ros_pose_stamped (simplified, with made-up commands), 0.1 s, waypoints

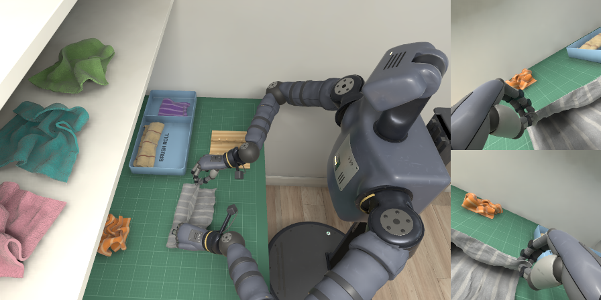R 550 -99 852, 39 20 -90, 92 -13 37, 0, tips 16 43 122, 24 55 125, 6 54 123, -10 43 56, -22 42 51. L 579 108 853, 32 -29 -90, -92 13 -37, 0, tips 16 -44 122, 24 -55 124, 6 -53 124, -10 -43 56, -22 -42 50. Base. Camera 427 546 1840, 3 -63 -78, -100 -5 0
right_pose: {position: {x: 0.5498, y: -0.0991, z: 0.8517}, orientation: {x: 0.720, y: 0.658, z: 0.214, w: 0.060}}
right_gripper: {position: 0.0000}
right_thumb: {thumb_x: 0.0158, thumb_y: 0.0431, thumb_z: 0.1217}
right_index: {index_x: 0.0236, index_y: 0.0551, index_z: 0.1247}
right_middle: {middle_x: 0.0056, middle_y: 0.0540, middle_z: 0.1230}
right_ring: {ring_x: -0.0100, ring_y: 0.0432, ring_z: 0.0558}
right_little: {little_x: -0.0218, little_y: 0.0416, little_z: 0.0510}
left_pose: {position: {x: 0.5791, y: 0.1083, z: 0.8526}, orientation: {x: -0.624, y: 0.750, z: -0.218, w: 0.031}}
left_gripper: {position: 0.0000}
left_thumb: {thumb_x: 0.0160, thumb_y: -0.0444, thumb_z: 0.1219}
left_index: {index_x: 0.0238, index_y: -0.0552, index_z: 0.1242}
left_middle: {middle_x: 0.0058, middle_y: -0.0534, middle_z: 0.1238}
left_ring: {ring_x: -0.0098, ring_y: -0.0426, ring_z: 0.0557}
left_little: {little_x: -0.0221, little_y: -0.0416, little_z: 0.0505}
base: {forward: 0.0000, left: 0.0000, turn_left: 0.000}

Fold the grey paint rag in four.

right_pose: {position: {x: 0.5436, y: -0.0953, z: 0.8461}, orientation: {x: 0.713, y: 0.657, z: 0.231, w: 0.080}}
right_thumb: {thumb_x: 0.0167, thumb_y: 0.0481, thumb_z: 0.1197}
right_index: {index_x: 0.0228, index_y: 0.0514, index_z: 0.1235}
right_middle: {middle_x: 0.0064, middle_y: 0.0527, middle_z: 0.1224}
right_ring: {ring_x: -0.0100, ring_y: 0.0428, ring_z: 0.0557}
right_little: {little_x: -0.0212, little_y: 0.0408, little_z: 0.0516}
left_pose: {position: {x: 0.5731, y: 0.1122, z: 0.8468}, orientation: {x: -0.617, y: 0.749, z: -0.237, w: 0.049}}
left_thumb: {thumb_x: 0.0160, thumb_y: -0.0492, thumb_z: 0.1198}
left_index: {index_x: 0.0225, index_y: -0.0521, index_z: 0.1234}
left_middle: {middle_x: 0.0063, middle_y: -0.0521, middle_z: 0.1223}
left_ring: {ring_x: -0.0100, ring_y: -0.0421, ring_z: 0.0560}
left_little: {little_x: -0.0216, little_y: -0.0413, little_z: 0.0507}
base: {forward: -0.0001, left: 0.0000, turn_left: 0.000}
